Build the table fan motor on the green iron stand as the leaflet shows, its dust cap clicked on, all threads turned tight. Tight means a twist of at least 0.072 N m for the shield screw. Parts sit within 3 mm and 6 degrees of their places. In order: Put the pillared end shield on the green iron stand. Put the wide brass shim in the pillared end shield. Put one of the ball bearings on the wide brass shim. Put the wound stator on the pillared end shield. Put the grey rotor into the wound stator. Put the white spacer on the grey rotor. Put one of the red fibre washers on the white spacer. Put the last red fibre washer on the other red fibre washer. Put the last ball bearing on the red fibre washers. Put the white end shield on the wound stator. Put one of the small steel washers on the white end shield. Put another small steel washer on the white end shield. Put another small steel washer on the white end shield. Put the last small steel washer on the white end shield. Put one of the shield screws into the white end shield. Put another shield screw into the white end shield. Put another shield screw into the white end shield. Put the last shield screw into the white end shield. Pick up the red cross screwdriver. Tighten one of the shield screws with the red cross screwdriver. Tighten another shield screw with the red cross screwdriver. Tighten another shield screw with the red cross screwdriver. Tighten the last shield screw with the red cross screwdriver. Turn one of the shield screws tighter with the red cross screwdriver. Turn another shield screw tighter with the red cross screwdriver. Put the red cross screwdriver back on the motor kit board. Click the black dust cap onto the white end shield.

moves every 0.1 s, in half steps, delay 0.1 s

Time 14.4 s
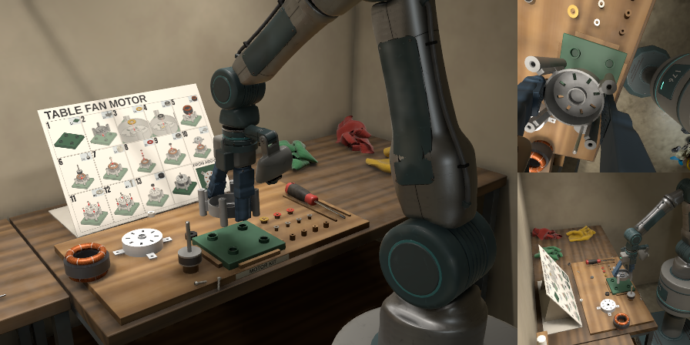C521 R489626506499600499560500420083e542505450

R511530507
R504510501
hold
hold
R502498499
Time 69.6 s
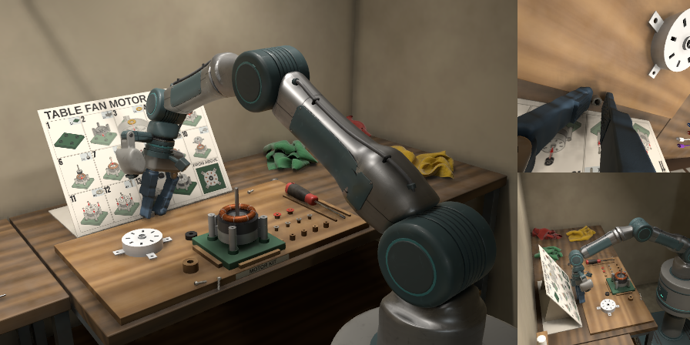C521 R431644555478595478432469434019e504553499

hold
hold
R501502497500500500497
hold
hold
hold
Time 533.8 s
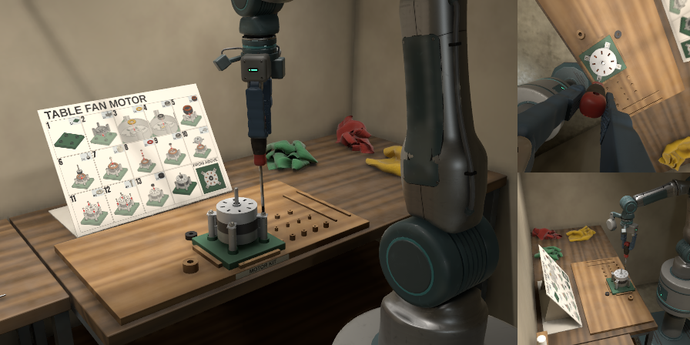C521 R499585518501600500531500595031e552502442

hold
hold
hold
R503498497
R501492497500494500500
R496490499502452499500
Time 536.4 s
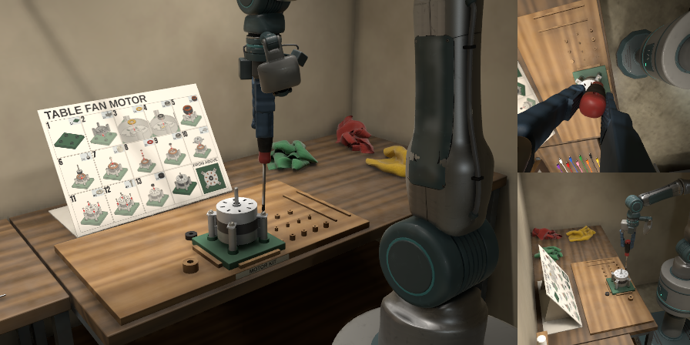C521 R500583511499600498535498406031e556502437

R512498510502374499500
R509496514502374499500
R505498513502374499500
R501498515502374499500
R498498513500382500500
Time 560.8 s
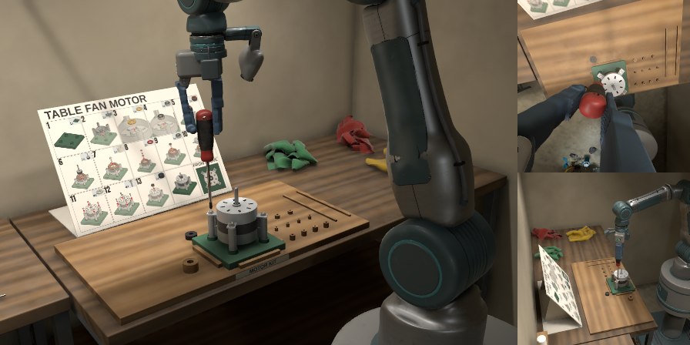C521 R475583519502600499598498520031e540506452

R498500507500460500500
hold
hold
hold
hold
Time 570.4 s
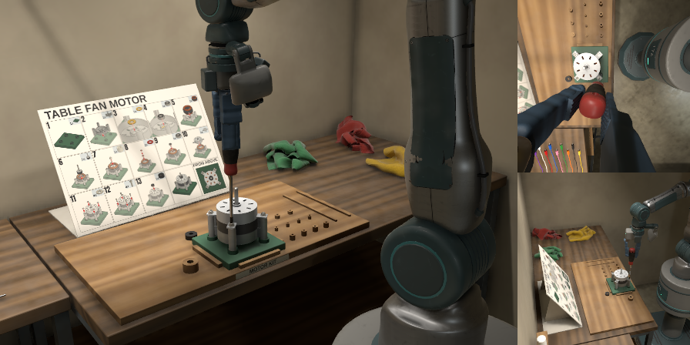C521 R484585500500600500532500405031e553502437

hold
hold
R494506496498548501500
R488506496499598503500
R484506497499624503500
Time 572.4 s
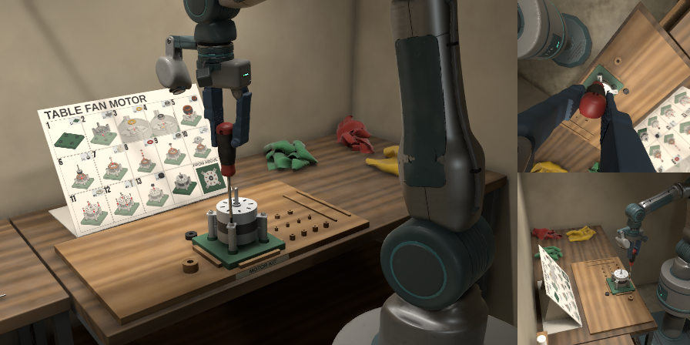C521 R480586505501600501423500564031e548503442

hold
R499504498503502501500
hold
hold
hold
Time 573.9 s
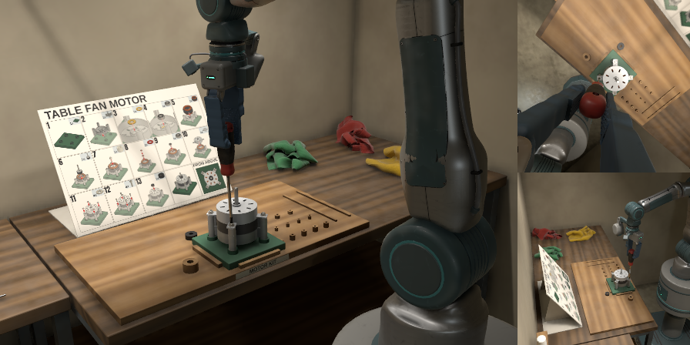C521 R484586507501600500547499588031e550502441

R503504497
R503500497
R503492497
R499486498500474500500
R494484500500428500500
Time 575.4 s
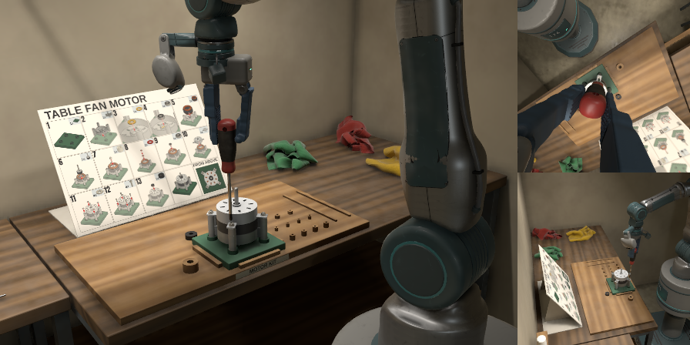C521 R479584503499600502401499510031e550502440

R510496486499374498500
R512496487499374498500
R515498488499374498500
R518498491500374500500
R519498495502374499500
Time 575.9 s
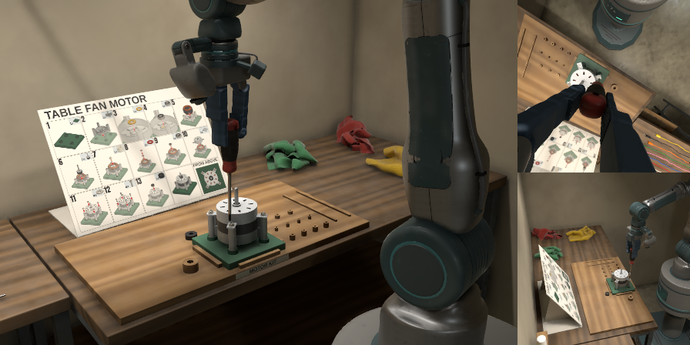C521 R481584500498600500446499416031e552502438

R519496500502374499500
R516498503501374497500
R515498505499374498500
R513498508499374498500
R513496512502374499500
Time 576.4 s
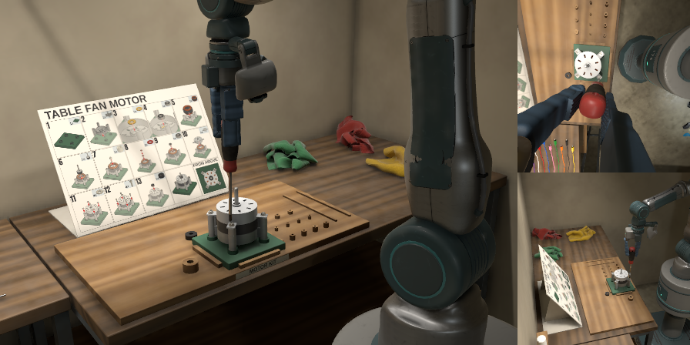C521 R485584500500600498560499420031e553502438

R509496514503374501500
R505498515502374499500
R501498515502374499500
R497498516502374499500
R498496511500400500500
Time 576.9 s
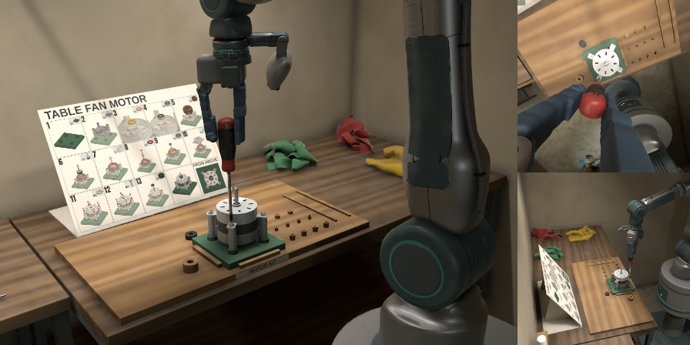C521 R486584504501600499600499506031e552502439

R499498504500448500500
hold
R503496497501498502500
hold
R502498499
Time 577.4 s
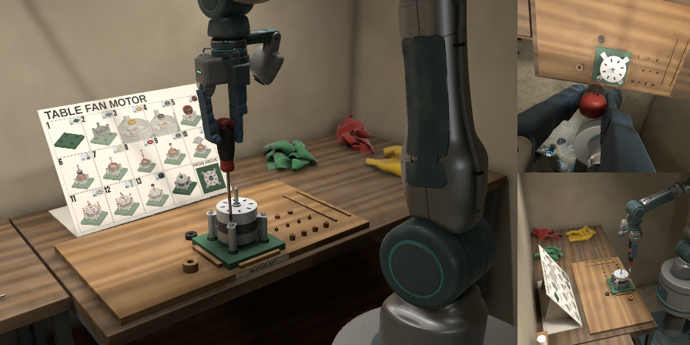C521 R485584505501600500587499549031e551502440

hold
hold
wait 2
R502500499
R502504499
R502510499
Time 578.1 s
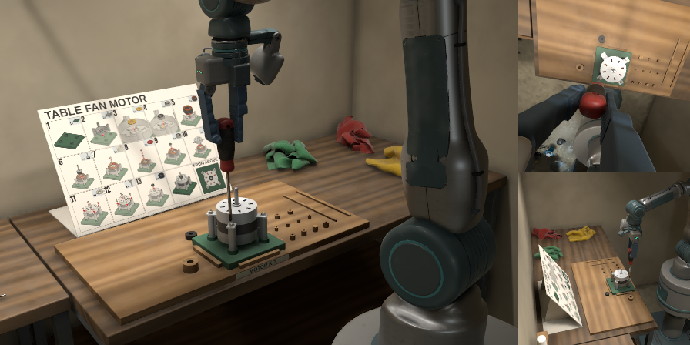C521 R485584505501600500587499549031e552502440

R501512497499508498500
R504508492500548500500
R505508485498594501500
R506508481499620503500
R501508480498626501500
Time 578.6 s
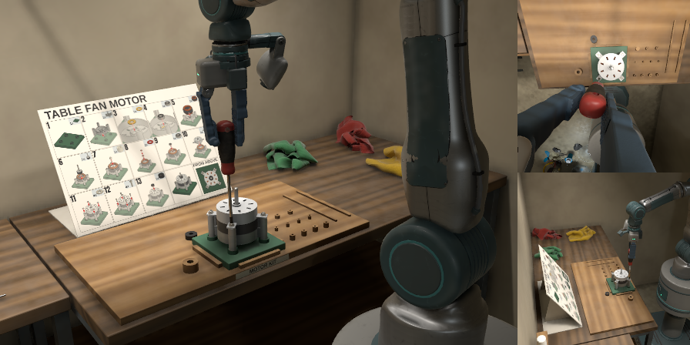C521 R486585504501600499598499520031e552502439

R497506480498628501500
R493506481498620501500
R495504487498578501500
R497504492496534501500
hold
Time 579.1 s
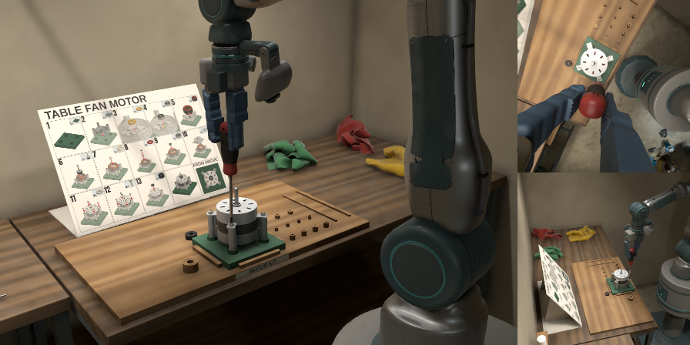C521 R485586501500600500572500430031e553502437

hold
hold
R495504491498550501500
R490504489499598503500
R486504490499626503500
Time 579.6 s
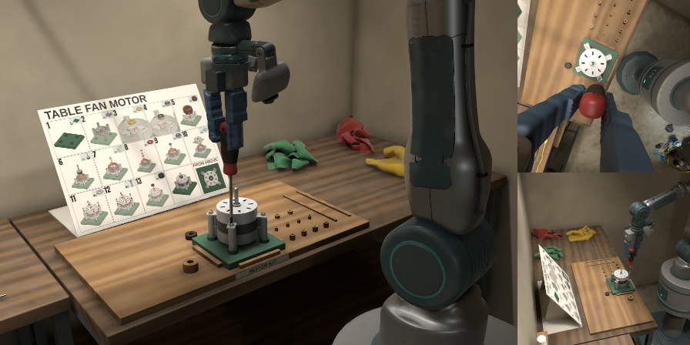C521 R485586500500600499562500421031e553502437

R485504493497620503500
R488504496497580503500
R495504498497536503500
hold
hold
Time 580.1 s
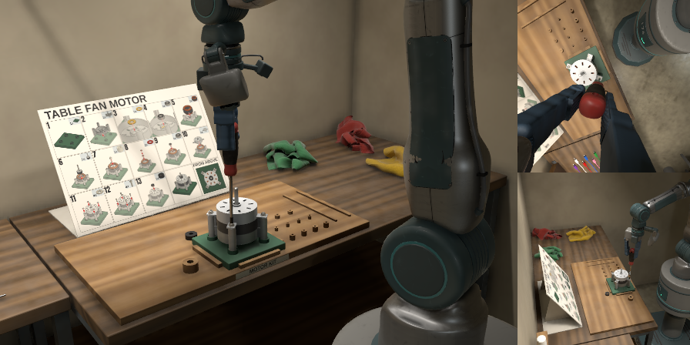C521 R482586499499600500489500401031e553502438

hold
R493504498499552503500
R489504500499592503500
R489504500499578503500
hold
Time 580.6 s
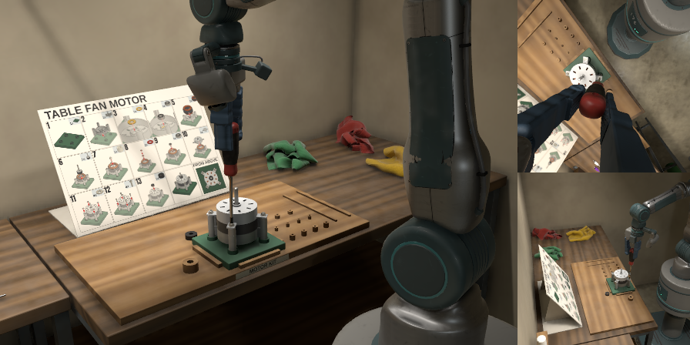C521 R481586500500600501461500408031e552502438

R499504498499510503500
hold
hold
hold
R496504501499552503500
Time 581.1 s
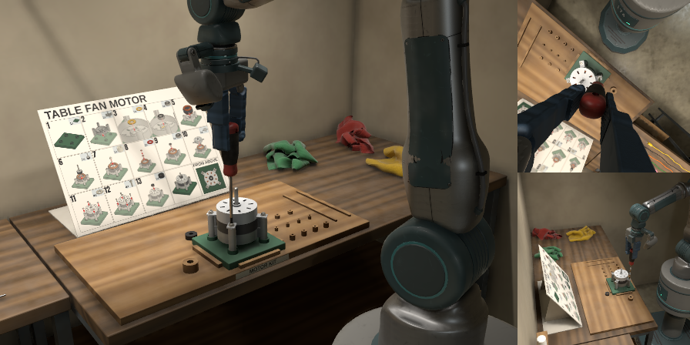C521 R481586500500600501448501414031e551502439

R491504505499594504500
R493504505499580503500
R496504501499536503500
hold
hold
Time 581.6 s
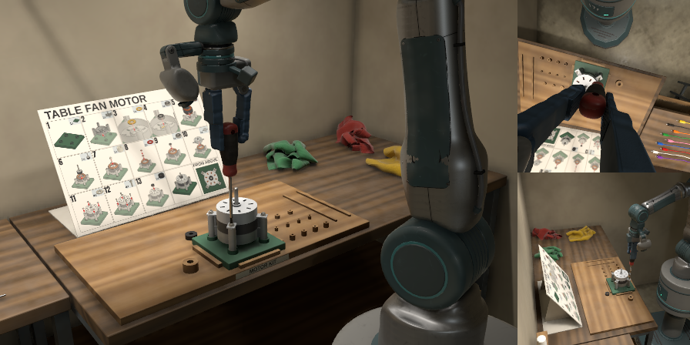C521 R479586501500600501417501444031e550502440

R501504497499498504500
R501504496499492503500
R501498496499492503500
R501490496499492503500
R502486495499478503500
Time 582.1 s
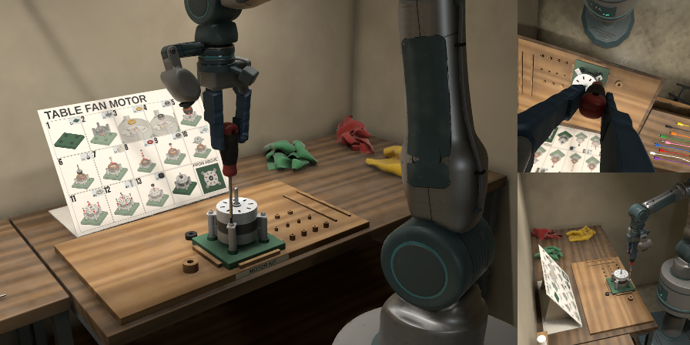C521 R479586501500600501419500441031e550502439

R504484494499460503500
R504490494500444500500
R501494497500436500500
R494498500500432500500
R486498503500432500500
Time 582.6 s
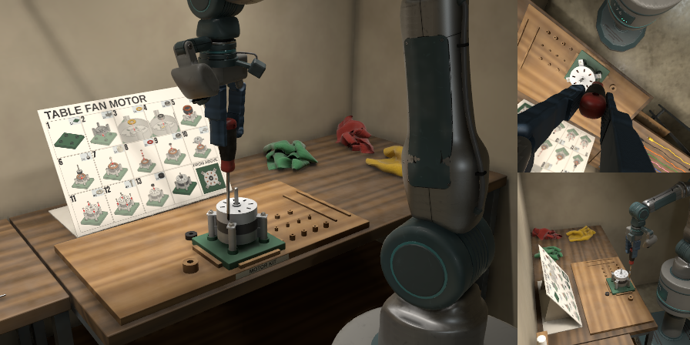C521 R479584500498600500450499413031e552502439

R480498509502430499500
R477496519502430499500
R477498532500430500500
R479498542500432500500
R487498552500432500500
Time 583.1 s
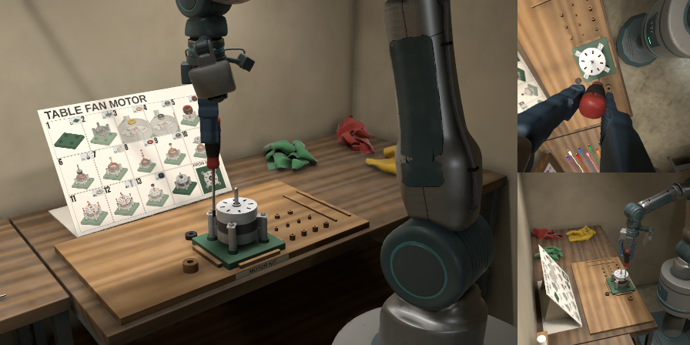C521 R474584505499600499509499400031e546503443

R498496558502432499500
R510496562502430499500
R523496564503430501500
R536498559500430500500
R544498552502432499500
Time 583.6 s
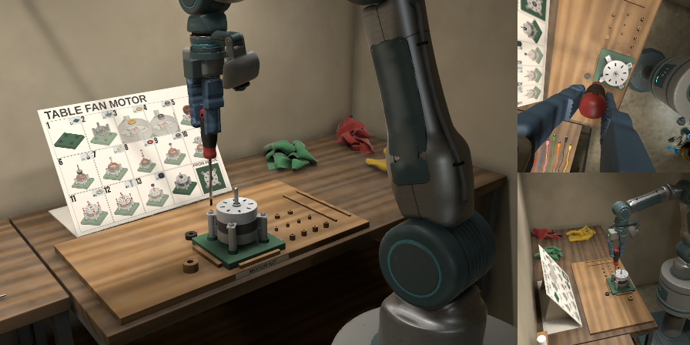C521 R475584520499600498564499423031e540506452

R548498540502432499500
R549496529502430499500
R547496519502430499500
R541498515502430499500
R533498509500432500500
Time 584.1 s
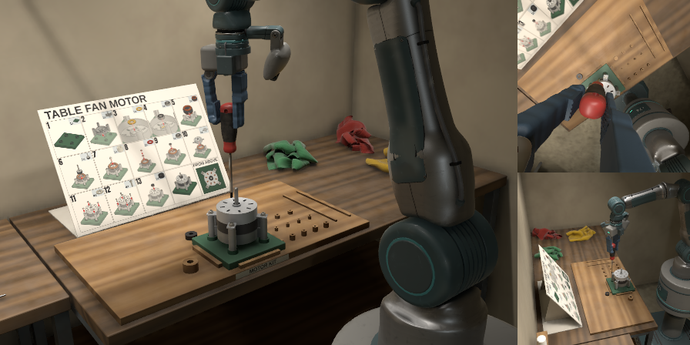C521 R486584529500600498596499473031e542506455

R525498506500432500500
R514498503502430499500
R506500504502434499500
R501500502500458500500
R500498500500484500500
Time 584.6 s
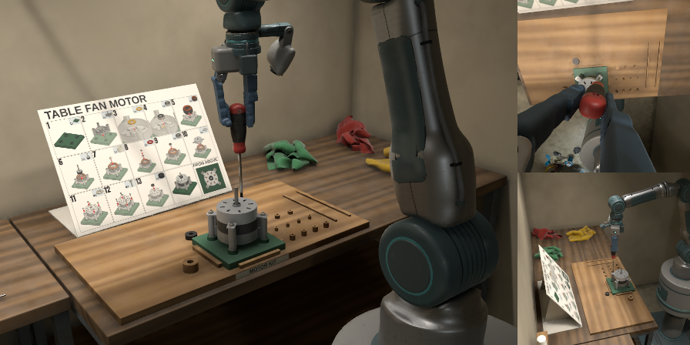C521 R490584531501600499595499531031e544505454

hold
R501496497
R502498499500500500500
hold
hold
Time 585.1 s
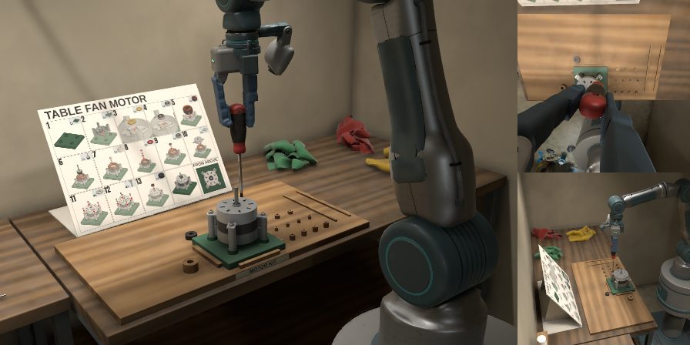C521 R490584531501600499594499534031e544505455

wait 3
R499500498
R499504498
R499508498
R501510497501508502500
R501508491501548502500
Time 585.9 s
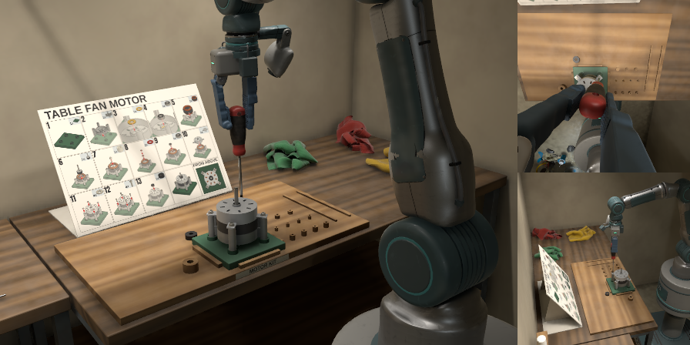C521 R490585531502600499594499534031e544506455

R502508487501594502500
R498508482498620501500
R496508482499626503500
R493508481499628503500
R490508484499628503500
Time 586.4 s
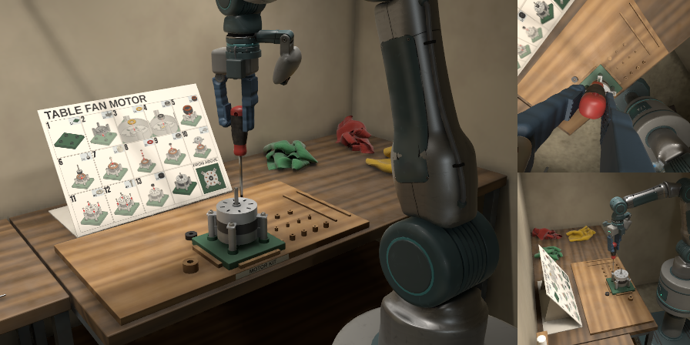C521 R490585528500600499581500441031e545505452

R486508486497628503500
R486508490497620503500
R491504493496578501500
R496504495498532501500
hold
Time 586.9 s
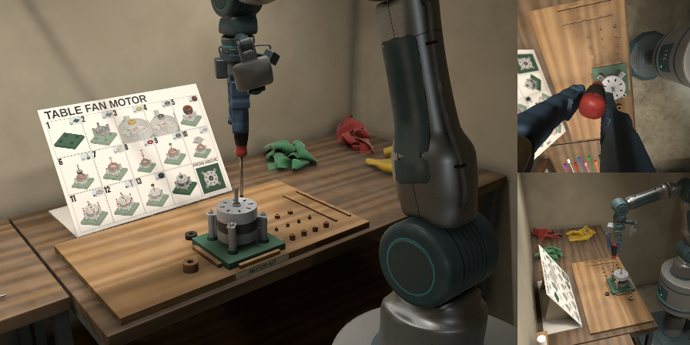C521 R487586526499600500516500401031e545505451

hold
hold
R495504498497550503500
R487504498497598503500
R483504500497626503500
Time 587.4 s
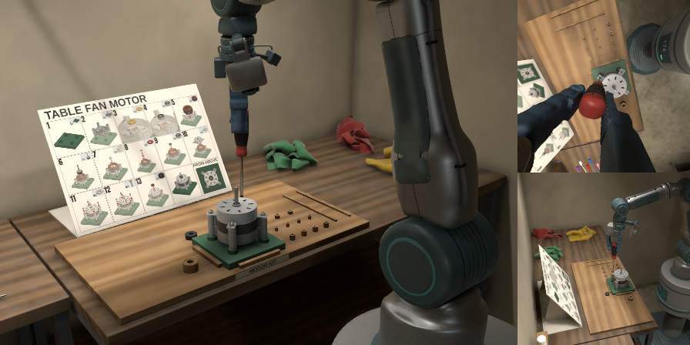C521 R487586526498600500494500400031e545505451

R484504504499626503500
R487504507497628503500
R488504508498620505500
R493504505499580504500
hold
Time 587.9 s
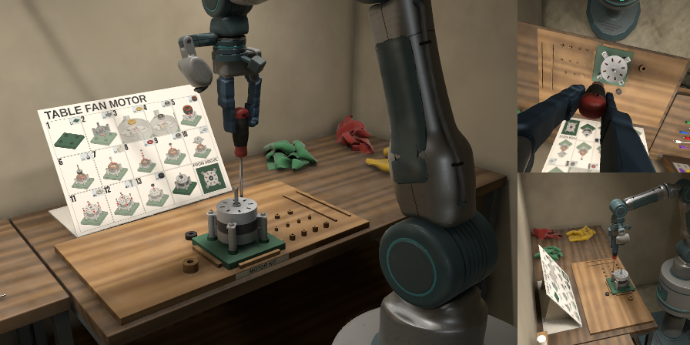C521 R483586528500600501410500456031e542505453

R499504498
hold
hold
R498504505499550503500
R498504511499598504500
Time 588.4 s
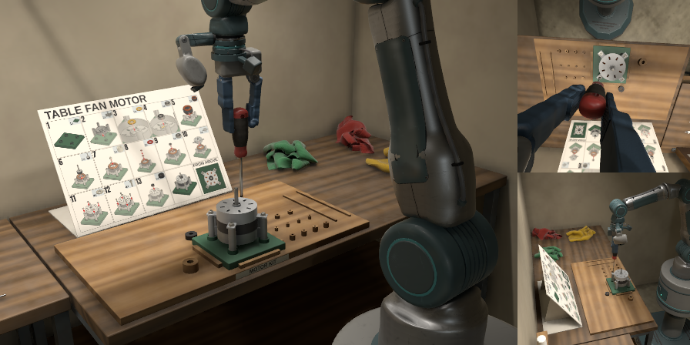C521 R483586528500600502407500463031e542506454

R499504515499626504500
R503504514499626504500
R507504513501628504500
R508504512501620504500
R506504506501580504500
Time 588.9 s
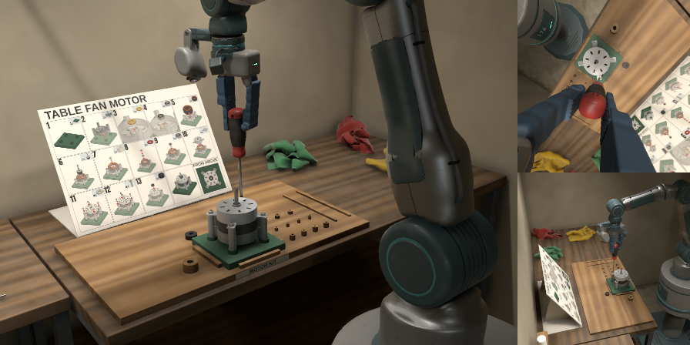C521 R484586532501600502423500564031e541506456

R503504503
R500504500501506502500
hold
hold
R506504500503548501500
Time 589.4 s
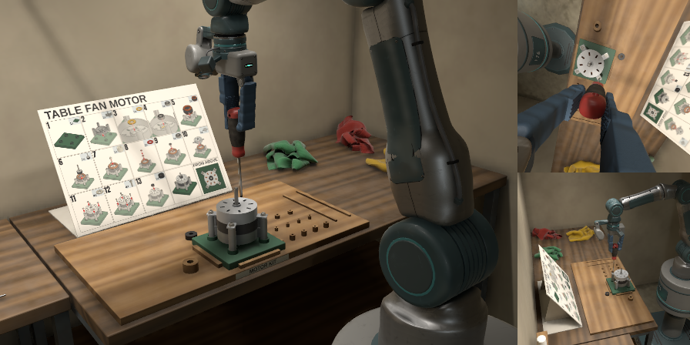C521 R484586533501600501440500580031e541507457

R514504503503596501500
R518504502501624502500
R517504500501626502500
R518504496500626500500
R516504492500616500500
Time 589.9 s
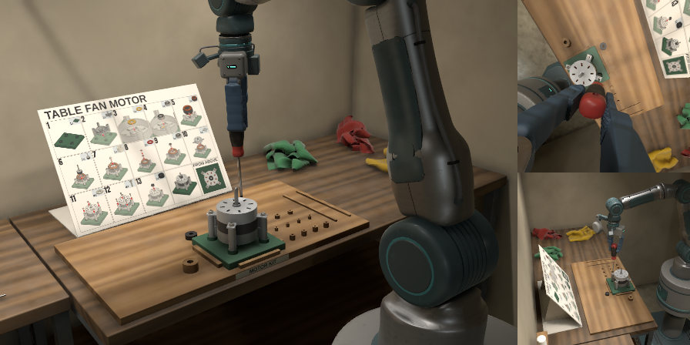C521 R487586533501600501521499598031e542506457

R511504494500576500500
R505504496500532500500
hold
R501504497
hold
R501500497
R501494497
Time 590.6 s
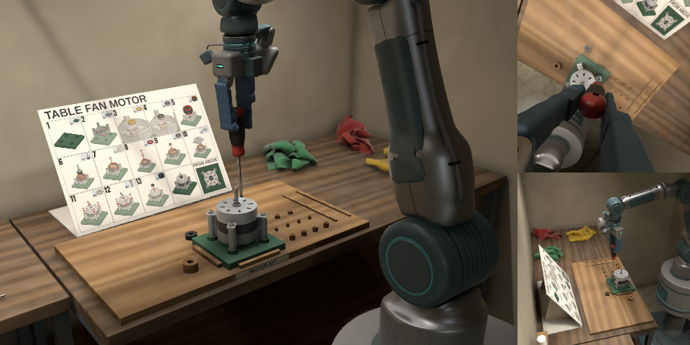C521 R489586533501600500561499579031e543506456

R499490498500474500500
R494488500500428500500
R487492500500390500500
R483496500500376500500
R483496495500376500500
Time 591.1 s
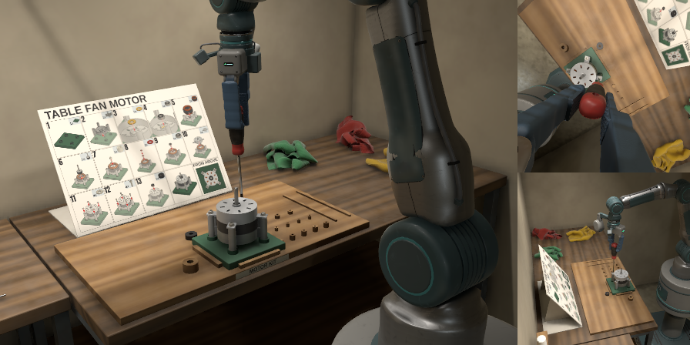C521 R486585533501600501501499600031e542506456

R487496492502376499500
R490496489503374501500
R491498486500374500500
R492496484500374500500
R496498482500374500500
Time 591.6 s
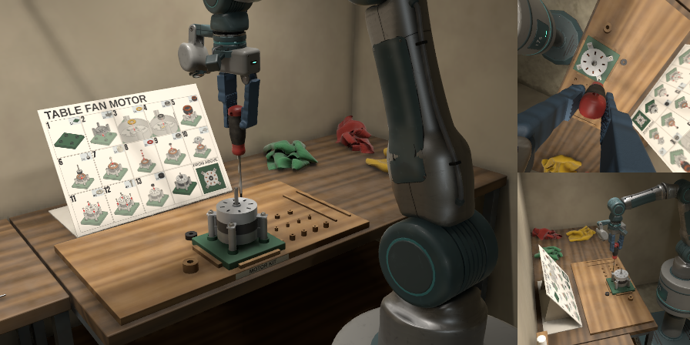C521 R484584531500600502418499557031e542506455

R500498483500374500500
R504498482499374498500
R507496485499374498500
R512496485500374500500
R514498486500376500500
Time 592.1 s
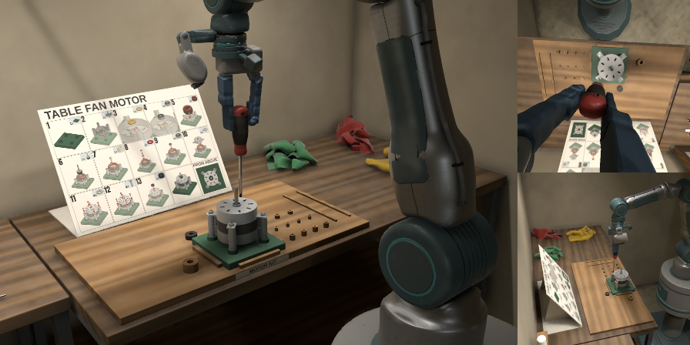C521 R484584527498600501412499452031e543505453

R516498490500374500500
R515498495501374497500
R518498498501374497500
R517498500501374497500
R518496504500374500500
